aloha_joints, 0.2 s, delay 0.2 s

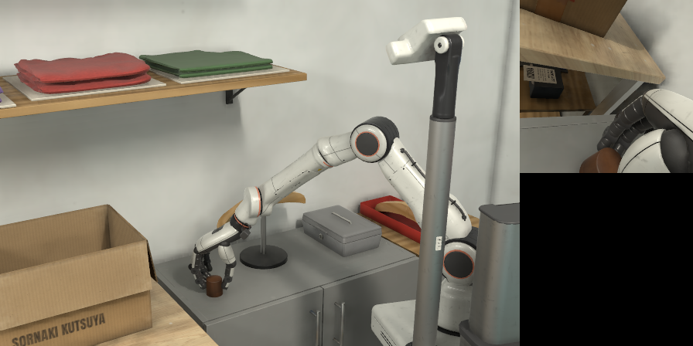R joints -46 37 92 33 23 -59, 501 551 39, -1 -1 -100, 41 91 -1, 41, tips 22 35 176, 30 97 178, 5 98 178, -18 93 173, -39 96 155. Torso joints 487. Base. Camera -1252 820 983, 92 -22 -32, -23 -97 -1
[-0.800, 0.652, 1.610, 0.570, 0.401, -1.025, 0.30, 0.022, 0.035, 0.176, 0.030, 0.097, 0.178, 0.005, 0.098, 0.178, -0.018, 0.093, 0.173, -0.039, 0.096, 0.155, 0.487, 0.000, 0.000, 0.000]

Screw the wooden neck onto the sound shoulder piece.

[-0.798, 0.597, 1.613, 0.491, 0.455, -0.998, 0.19, 0.022, 0.050, 0.173, 0.030, 0.088, 0.176, 0.006, 0.091, 0.176, -0.018, 0.091, 0.173, -0.039, 0.095, 0.155, 0.487, 0.000, 0.000, 0.000]
